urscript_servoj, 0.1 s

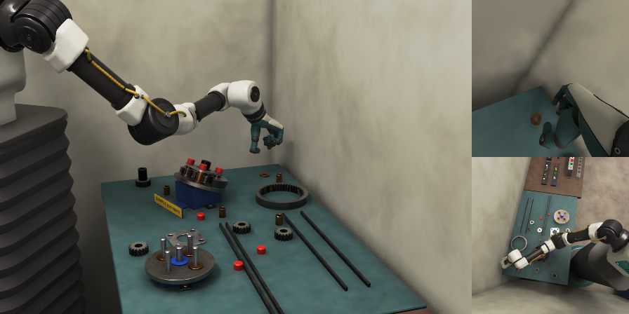R joints 26 31 67 20 -61 13, 541 -517 924, -2 0 -100, 92 -38 -2, 23, tips 16 20 107, 17 74 108, 6 43 74, -10 40 66, -22 39 59. Torso joints 459. Base. Camera -1059 -1016 1491, 89 33 -33, 34 -94 -1
servoj([0.4505, 0.5449, 1.1779, 0.3515, -1.0663, 0.2195])
rq_move(193)
set_thumb([0.016, 0.020, 0.107])
set_index([0.017, 0.074, 0.108])
set_middle([0.006, 0.043, 0.074])
set_ring([-0.010, 0.040, 0.066])
set_little([-0.022, 0.039, 0.059])
set_torso([0.459])
set_base([0.000, 0.000, 0.0000])

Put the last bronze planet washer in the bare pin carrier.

servoj([0.4608, 0.5116, 1.0664, 0.3345, -0.9655, 0.1902])
rq_move(191)
set_thumb([0.016, 0.019, 0.107])
set_little([-0.021, 0.039, 0.059])
set_base([0.000, 0.000, 0.0002])
